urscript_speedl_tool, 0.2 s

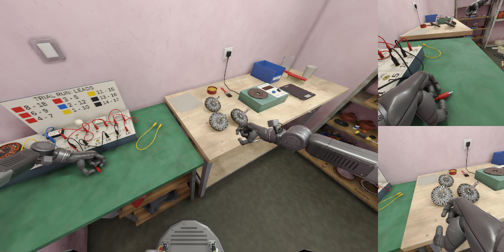R 229 469 386, -67 74 2, 3 0 100, 12, tips 17 28 106, 18 66 108, 6 43 74, -10 40 66, -22 39 60. L -453 604 291, 38 86 -33, -66 0 -75, 11, tips 17 -28 106, 18 -65 108, 6 -43 74, -10 -40 66, -21 -39 60. Base. Head 0 45. Camera 1458, 0 71 70, 100 0 0

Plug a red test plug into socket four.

speedl(in_tool([0.000, 0.000, 0.000, 0.00, 0.00, 0.00]), a=5) # right
rq_move(224) # right
set_thumb([0.000, 0.000, 0.000]) # right
set_index([0.000, 0.000, 0.000]) # right
set_middle([0.000, 0.000, 0.000]) # right
set_ring([0.000, 0.000, 0.000]) # right
set_little([0.000, 0.000, 0.000]) # right
speedl(in_tool([-0.014, -0.003, 0.022, 0.00, 0.00, 0.00]), a=5) # left
rq_move(238) # left
set_thumb([0.000, -0.025, 0.000]) # left
set_index([0.003, 0.025, 0.001]) # left
set_middle([0.000, 0.000, 0.000]) # left
set_ring([0.000, 0.000, 0.000]) # left
set_little([0.000, 0.000, 0.000]) # left
set_base([0.000, 0.000, 0.00])
set_head([0.00, 0.00])
